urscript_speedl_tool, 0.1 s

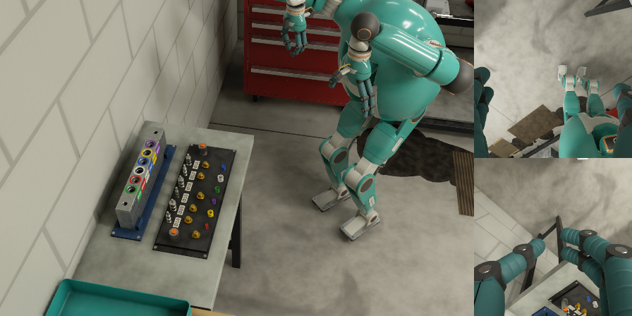R 184 1065 1467, 0 100 1, 60 0 -80, 16, tips 0 -17 146, 12 16 146, -12 16 146. L 315 970 1103, 0 100 0, -57 0 82, 126, tips 0 75 145, 12 -74 147, -12 -74 147. Base. Camera 1305, 0 74 67, 100 1 0

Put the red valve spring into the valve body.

speedl(in_tool([0.000, 0.000, 0.000, 0.00, 0.00, 0.00]), a=5) # right
rq_move(222) # right
set_thumb([0.000, 0.000, 0.000]) # right
set_index([0.000, 0.000, 0.000]) # right
set_middle([0.000, 0.000, 0.000]) # right
speedl(in_tool([0.000, 0.000, 0.000, 0.00, 0.00, 0.00]), a=5) # left
rq_move(0) # left
set_thumb([0.000, 0.000, 0.000]) # left
set_index([0.000, 0.000, 0.000]) # left
set_middle([0.000, 0.000, 0.000]) # left
set_base([0.080, 0.129, -0.13])
